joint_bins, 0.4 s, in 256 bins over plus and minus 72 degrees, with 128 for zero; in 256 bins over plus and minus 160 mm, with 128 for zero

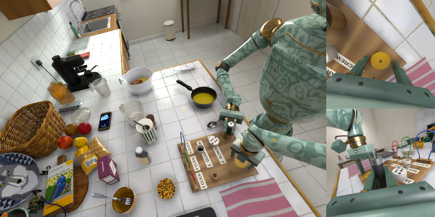R joints 51 21 -82 103 -36 -27 -83, 466 127 75, 56 83 -1, 83 -56 0, 23. L joints 108 48 -120 105 115 -80 107, 467 255 28, 0 0 -100, -50 87 0, 70. Torso joints 343. Base. Camera 761 453 736, -3 -66 -75, -96 22 -16

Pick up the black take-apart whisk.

128 128 128 128 128 128 128 0 127 128 128 128 127 129 128 162 128 128 128 128
